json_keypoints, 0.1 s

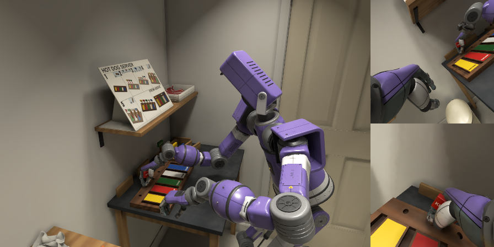R 634 -204 47, 15 27 -95, 92 -40 4, 0, tips 20 47 121, 21 56 126, 4 55 125, -12 47 119. L 505 147 142, 22 -13 -97, -84 48 -26, 25, tips 15 -27 124, 21 -67 125, 4 -67 126, -13 -67 122. Base. Camera 523 907 792, -9 -94 -34, -99 11 -2
{"right": {"points": [615.9, -235.7, 161.4, 625.0, -199.9, 46.8, 643.4, -207.8, 47.6], "thumb": [20.3, 46.6, 120.7], "index": [21.0, 56.0, 125.8], "middle": [4.1, 55.3, 124.6], "ring": [-12.1, 46.7, 118.9]}, "left": {"points": [478.1, 163.4, 257.9, 485.8, 158.1, 136.2, 523.3, 136.4, 147.8], "thumb": [14.9, -26.8, 124.3], "index": [21.2, -66.7, 125.3], "middle": [3.6, -66.5, 125.6], "ring": [-12.7, -67.0, 121.7]}, "base": [0.0, 0.0, 0.000]}

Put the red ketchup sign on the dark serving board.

{"right": {"points": [613.8, -237.8, 161.4, 622.2, -201.3, 46.9, 640.5, -209.3, 47.5], "thumb": [19.8, 46.4, 120.6], "index": [21.4, 56.2, 125.5], "middle": [4.2, 55.5, 124.1], "ring": [-12.1, 48.7, 118.9]}, "left": {"points": [478.1, 162.9, 258.4, 485.8, 157.8, 136.6, 523.6, 135.9, 148.3], "thumb": [14.9, -26.6, 124.3], "index": [21.2, -66.2, 125.1], "middle": [3.7, -66.4, 125.5]}, "base": [0.0, -0.1, 0.000]}
